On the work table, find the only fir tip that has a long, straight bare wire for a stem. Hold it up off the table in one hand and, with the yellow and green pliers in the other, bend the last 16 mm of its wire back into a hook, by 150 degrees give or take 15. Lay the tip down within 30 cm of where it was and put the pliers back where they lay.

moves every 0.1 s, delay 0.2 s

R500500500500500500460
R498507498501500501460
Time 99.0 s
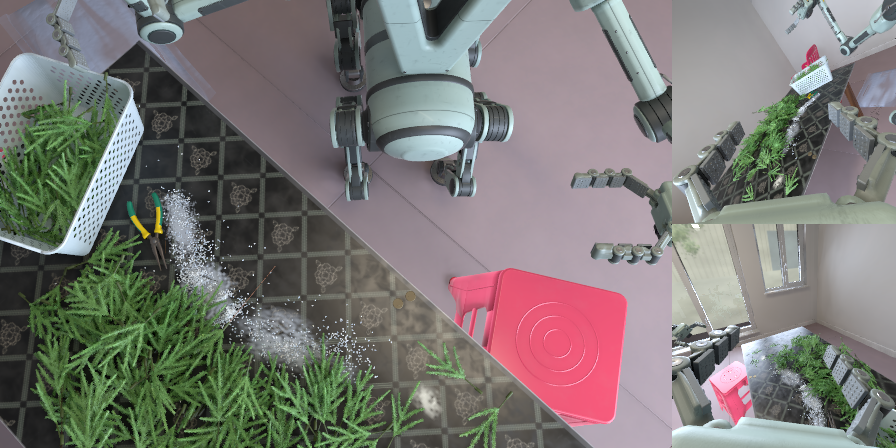C576 R435654346540507409413533464116e417734412 L589690302400507502505541591116e655741365

R496518496503500502460
R492532492506499503500
R489543489509499505500
R487550487510499506460
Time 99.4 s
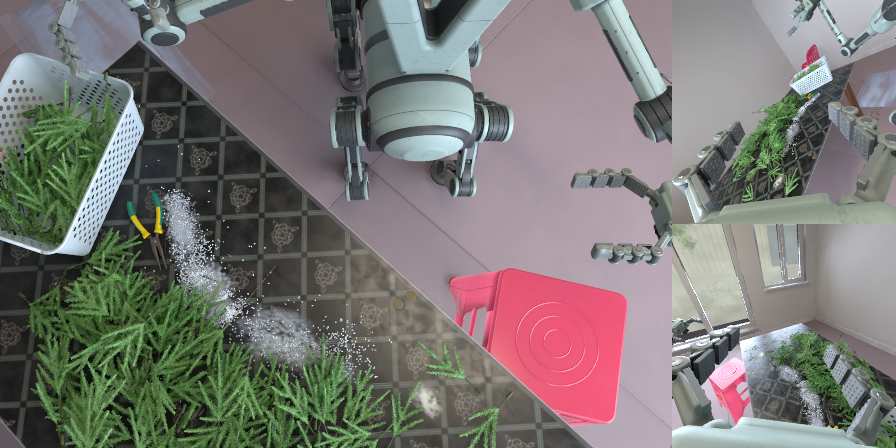C576 R434659345540511409412532465114e418736412 L589690302400507502505541591116e655741365

R487551487511499507460
R487551488513498508460
R487549488515498509469
R487549488516499510500
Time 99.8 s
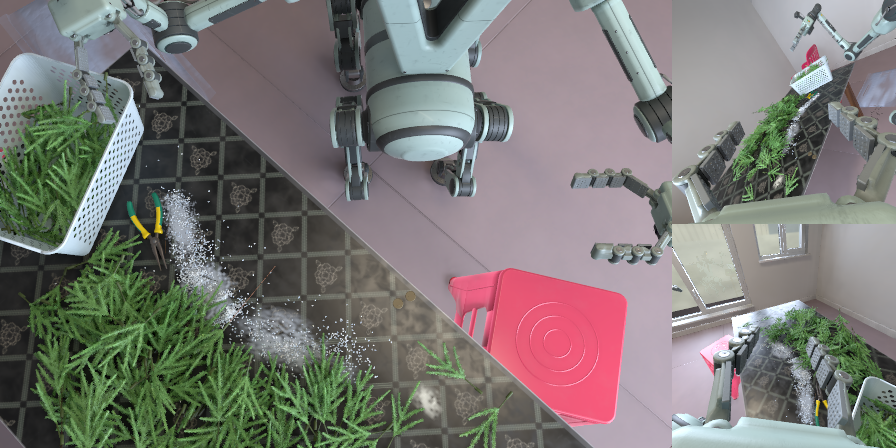C576 R428681340540528413410529468064e421744413 L588690302400507502505541591116e655741365

R487549488516499510500e496495513
R488547489516499510500e493489520
R488545490516499510500e493486517
R489540491516498510500
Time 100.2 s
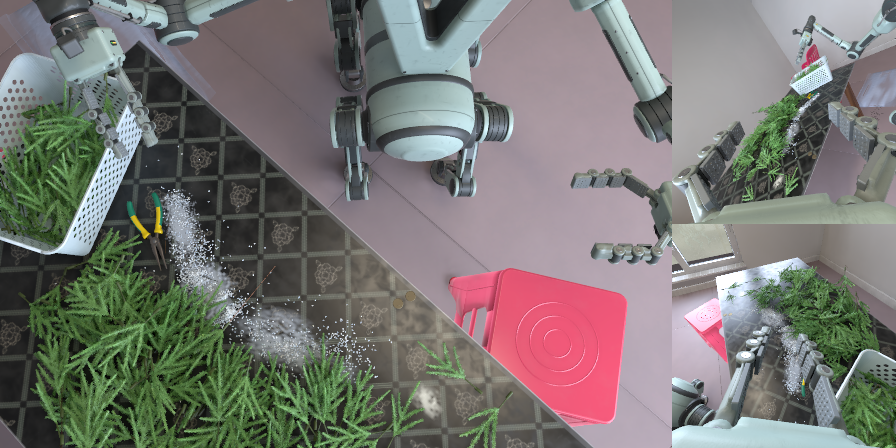C576 R423703334536553424407523472040e421744418 L589690302400507502505541591116e655742365

R491534493516498510500
R492529494516499510500
R493526495516499510500
R492525495516499510500
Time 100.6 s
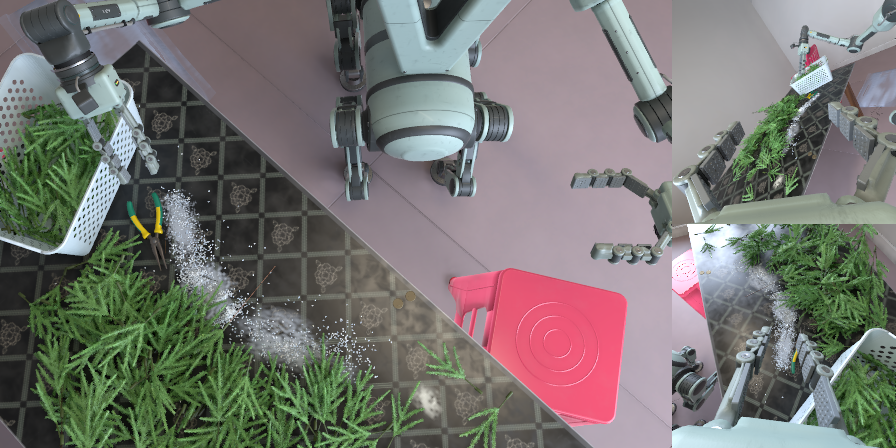C576 R418720330528575441405515473040e418737423 L588690302400507502505541591116e655741365

R493525495515499510500
R493525495515499510500
R493525495515498510500
R493521496513498508500
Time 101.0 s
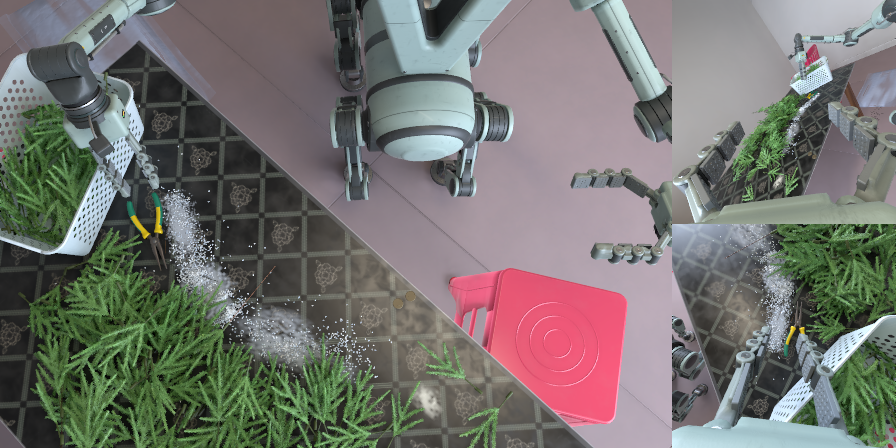C576 R415732328517591462404507474040e414725422 L588690302400507502505541591116e655741365

R495516497510499506500
R497509498506500504500
R499503499
hold
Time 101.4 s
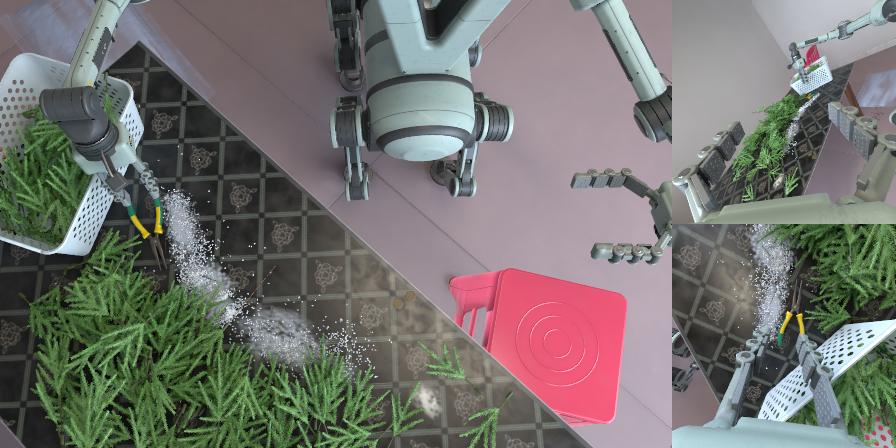C576 R412741326506598480404501472040e412711419 L588690302400507502505541591116e655741365

hold
R500502500500500500488
R500510500
R501520501
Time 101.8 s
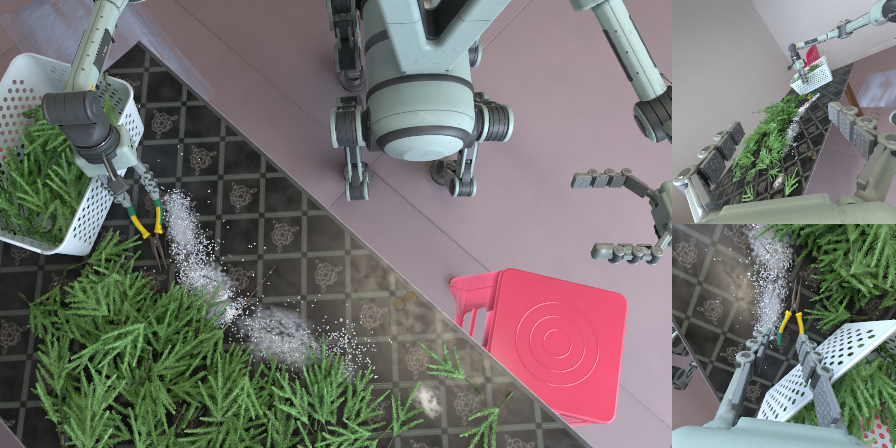C576 R412741326506598480404500473040e412710418 L589690302400507502505541591116e655741365

R501532501
R501541501
R500540502
R501534502
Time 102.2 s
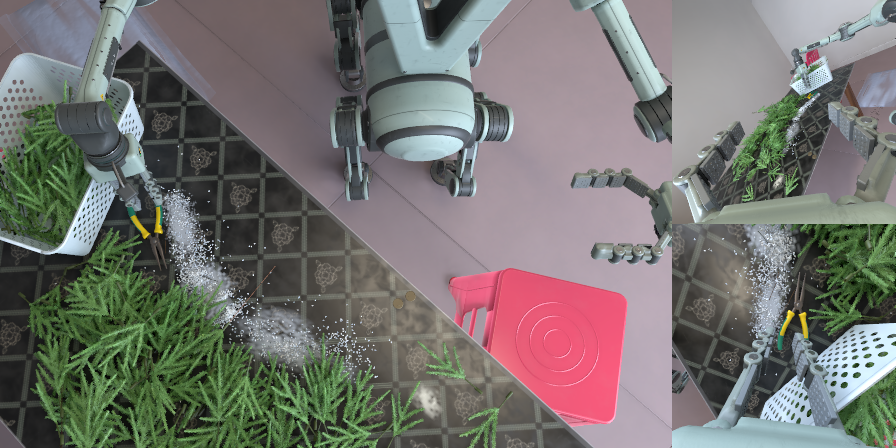C576 R413752327506598481404500473028e412714420 L589690302400507502505541591116e655741365

R501526501e501507505
R500518500
R500511500
R500508500
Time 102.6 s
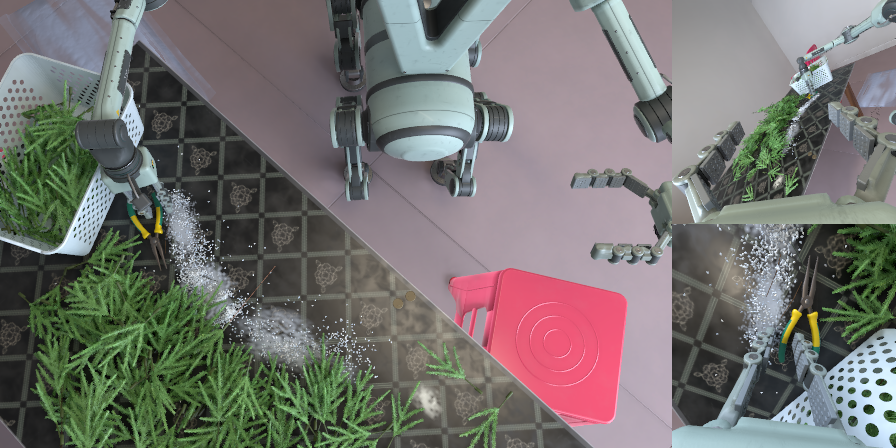C576 R413766327506598481404500473028e413721423 L588690302400507502505541591116e655741365

hold
hold
R500500500500500500472
hold
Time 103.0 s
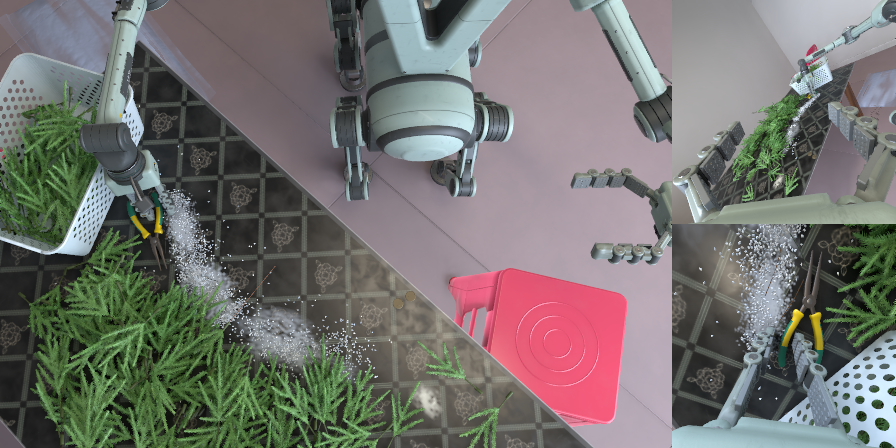C576 R413769327506598480404500473028e413722423 L589690302400507502505541591116e655741365

hold
hold
hold
hold
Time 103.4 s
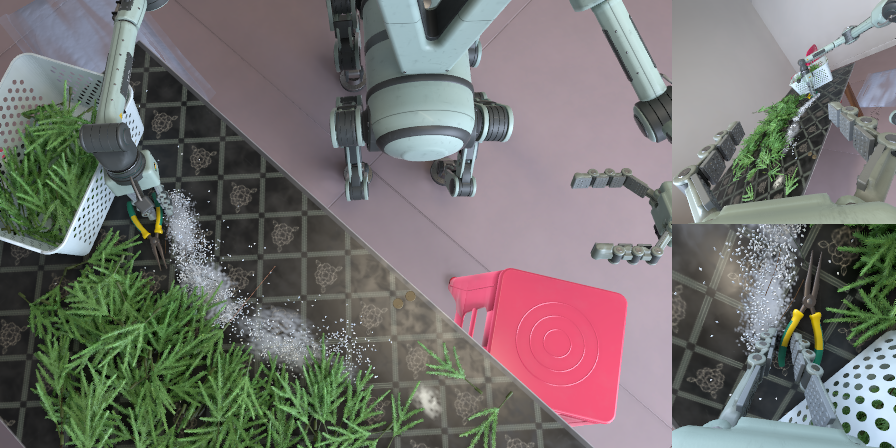C576 R413769327506598480404500473017e413722423 L589690302400507502505541591116e655741365

hold
hold
R500499500
R500493500
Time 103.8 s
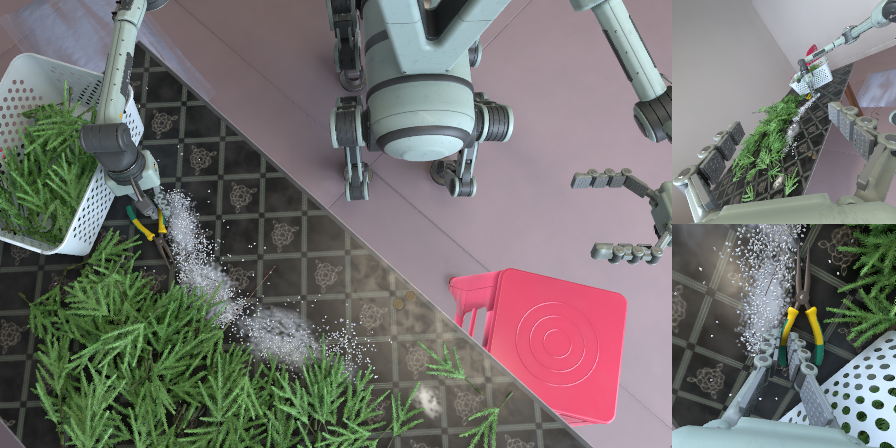C576 R413769327506598481404500473012e413722423 L589690302400507502505541591116e655741365

R500486500
R500477500
R500472500
R500475499
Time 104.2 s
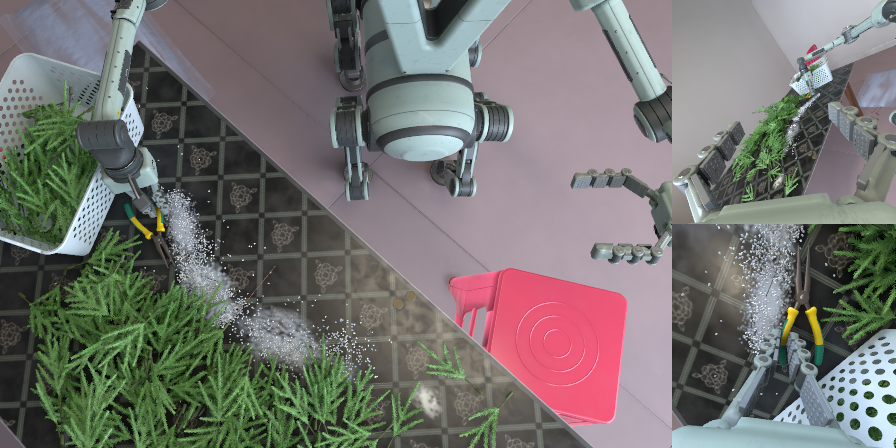C576 R413765327506598481404500473012e413721423 L588690302400507502505541591116e655741365

R500482499
R500490500
hold
hold
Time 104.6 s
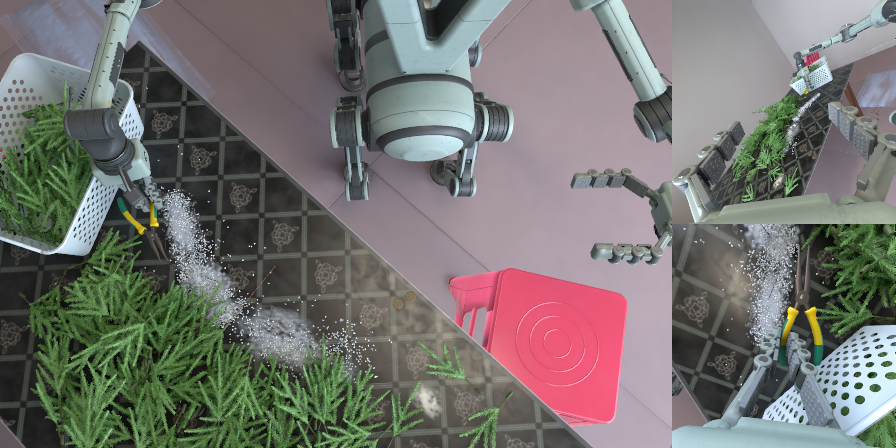C576 R413755327506598481404500473012e412717421 L588690302400507502505541591116e655741365

hold
R506502498500496500500
R513503495500491500500
R519504492500487500500
R523504492499484500500
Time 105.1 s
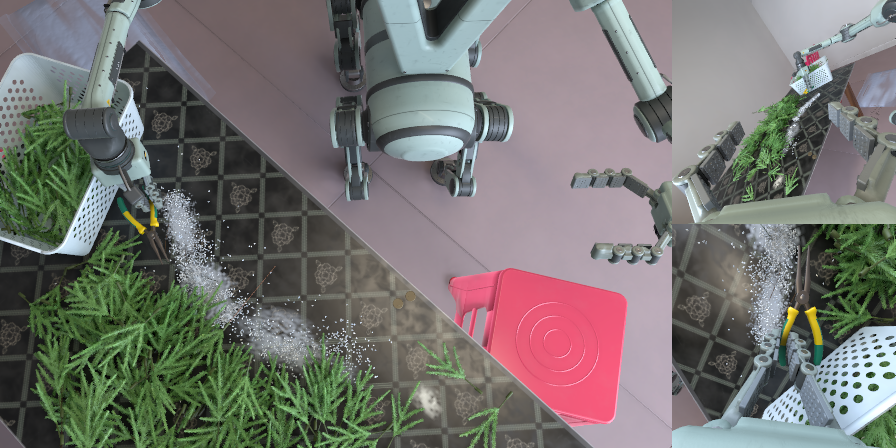C576 R414755327506598481405500470012e412717421 L588690302400507502505541591116e655741365

R522504493499482500500
R519504493500482500500
R517503493500482500500
R516503494499482500500
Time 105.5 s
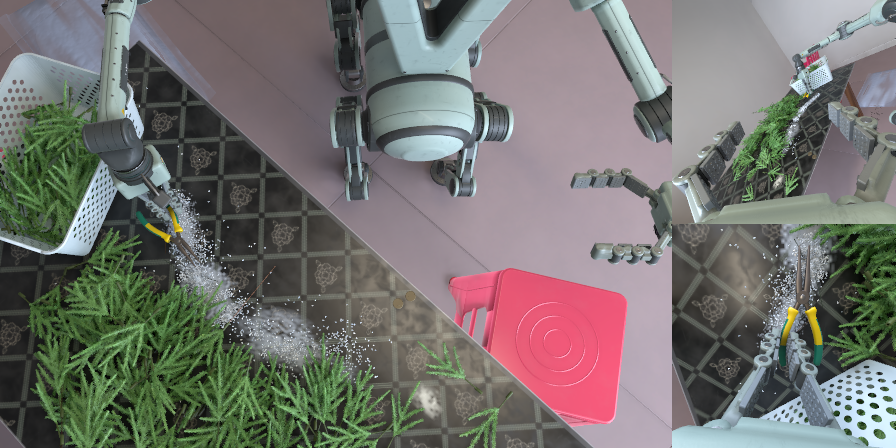C576 R423757324510598483414500449012e412710418 L588690302400507502505541591116e655741365

R516503495499482499500
R515503495500482499500
R512502495500482500500
R510501496499482500500
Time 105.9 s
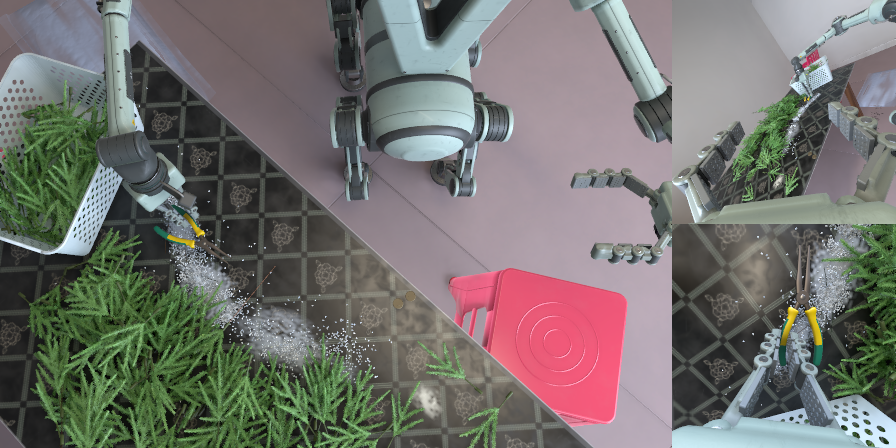C576 R430759321515598486432500427012e412699414 L588690302400507502505541591116e655741365

R509501497499482500500
R508501497500482500500
R508501497500482500500
R509501497500482500500
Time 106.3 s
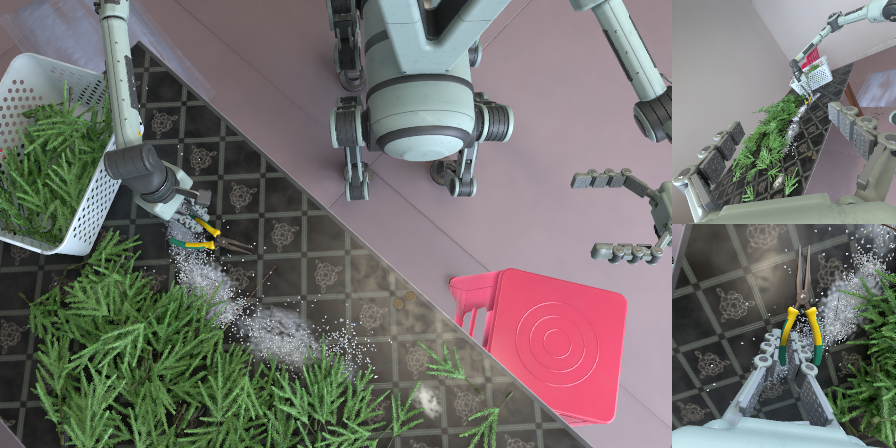C576 R435760319518598490455500411012e414691409 L588690302400507502505541591116e655741365

R509502497500483500500e504494488
R508503497500484500500
R505506499499488500500
R503509499499493500500
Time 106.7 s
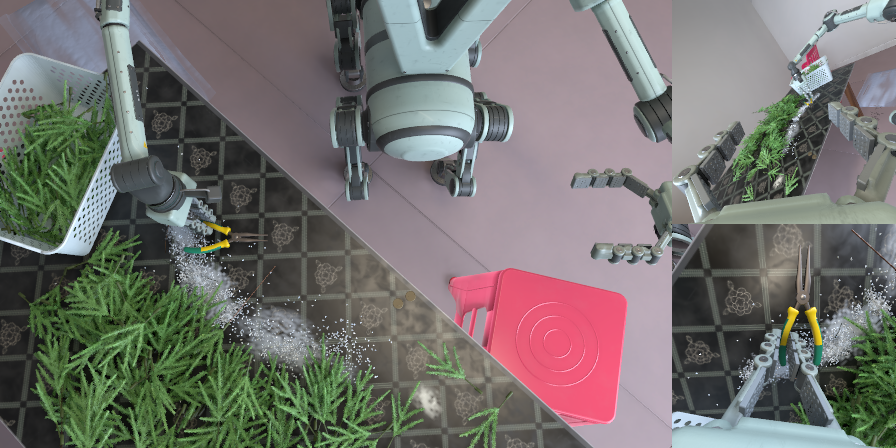C576 R439761318520598496481500402012e416687403 L589690302400507502505541591116e655741365

R501512500500497499500
R500513500
R500511500
R500508500500500500514
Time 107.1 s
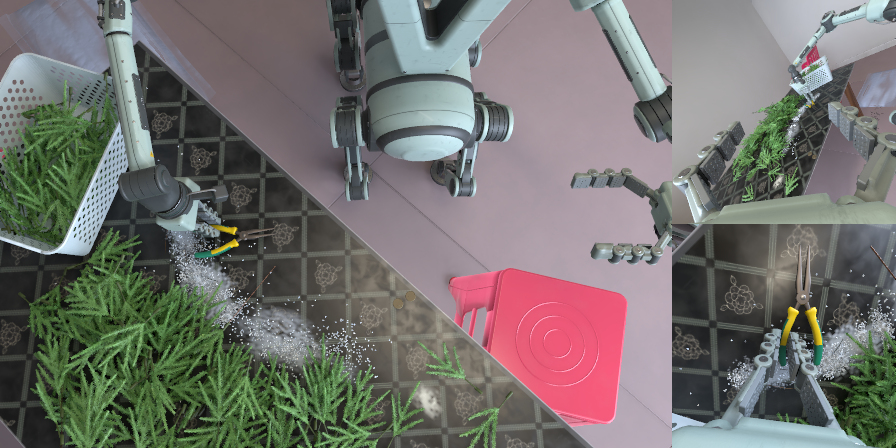C576 R441765317520598499493500400012e417686400 L589690302400507502505541591116e655741365

R500504500
hold
hold
hold
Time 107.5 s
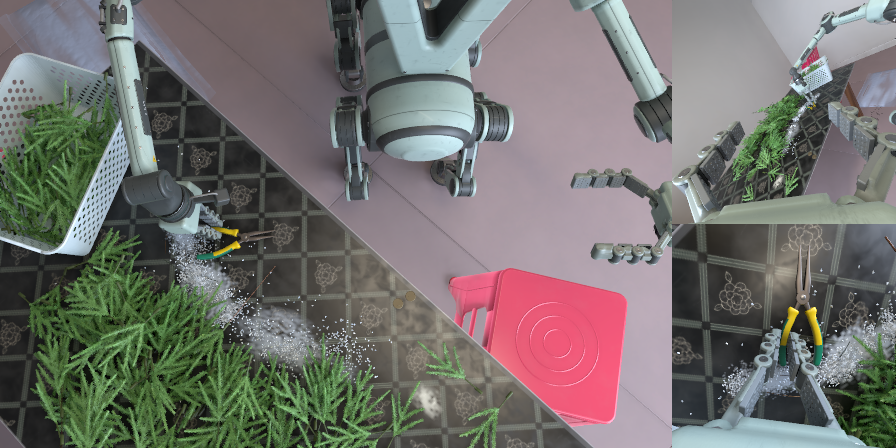C576 R441769317521598499493500400012e417686399 L589690302400507502505541591116e655741365

hold
hold
hold
hold
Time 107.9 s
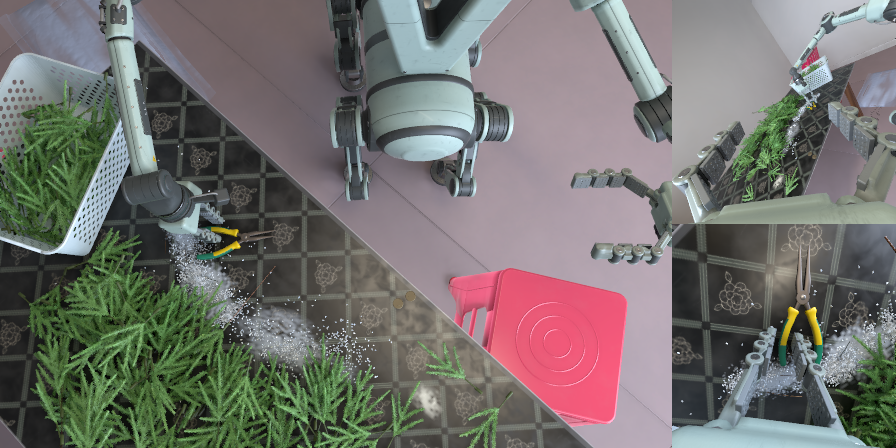C576 R441769317521598499493500400026e417687400 L589690302400507502505541591116e655741365

hold
hold
R500491500
R500481499
R502474496499502500500
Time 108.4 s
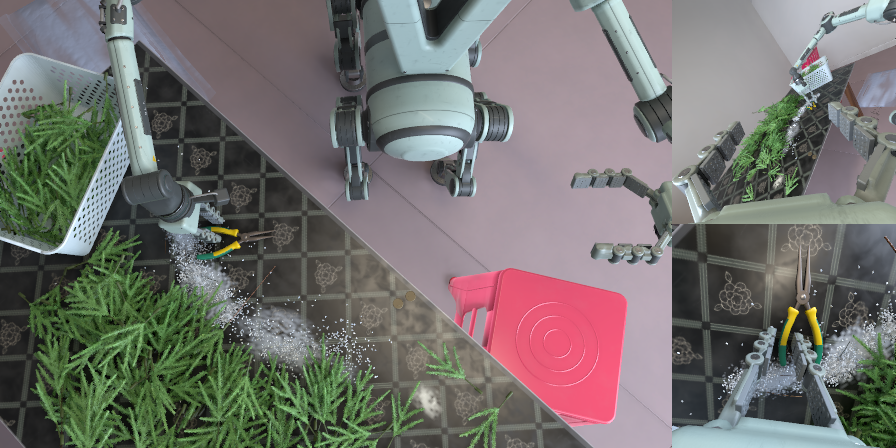C576 R441769317521598499493500400026e417687400 L589690302400507502505541591116e655741365

R504473493499506500504
R506480486498511499500
R508488480497515498500
R510493478496517498500
